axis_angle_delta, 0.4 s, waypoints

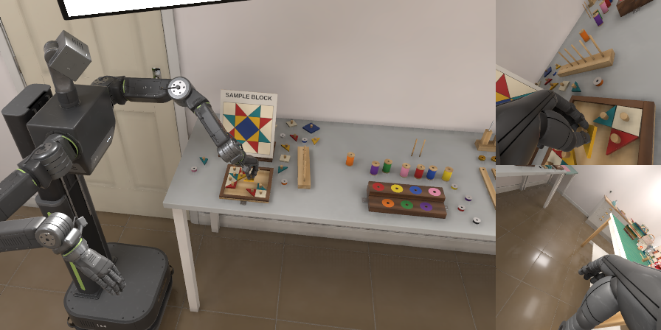R 357 -523 219, 0 0 -100, 98 -21 0, 81, tips 13 -10 103, 18 89 104, 3 90 105, -11 90 102, -24 88 86. L 652 111 71, -2 0 -100, -60 -80 1, 4, tips 13 -32 105, 20 -47 105, 5 -49 106, -9 -35 49, -18 -35 44. Base. Camera 845 -1132 1200, -12 75 -65, 99 15 -1

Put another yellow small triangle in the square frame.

right position: 0.0 0.0 0.0; thumb: 0.0 0.0 0.0
left position: 0.9 0.0 -1.3; rotation: 0.06 -0.68 0.73 1.0; gripper: 0.0; thumb: 0.0 -0.9 -0.3; index: -0.1 0.4 -0.1; middle: 0.0 0.6 -0.2; ring: 0.0 0.0 0.0; little: 0.0 0.0 0.0
base: 0.0 0.0 0.0
